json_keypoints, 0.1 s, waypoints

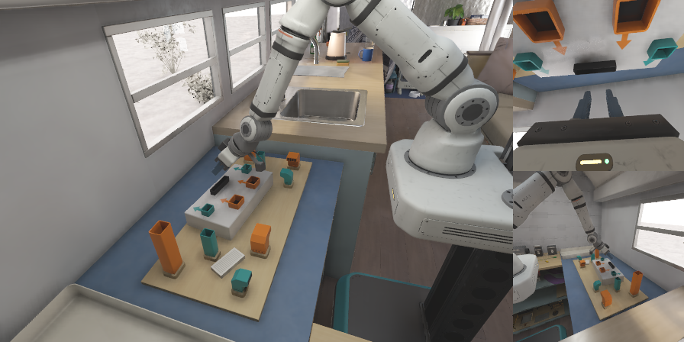R 686 67 156, 66 -12 -74, 17 98 -1, 27. Camera 315 735 628, 28 -79 -55, -95 -30 -6
{"arm": {"points": [606.5, 81.7, 244.6, 681.8, 43.9, 155.9, 690.0, 90.5, 155.6]}}

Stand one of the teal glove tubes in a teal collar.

{"arm": {"points": [606.3, 81.9, 243.9, 682.1, 45.7, 155.3, 689.8, 89.3, 155.2]}}
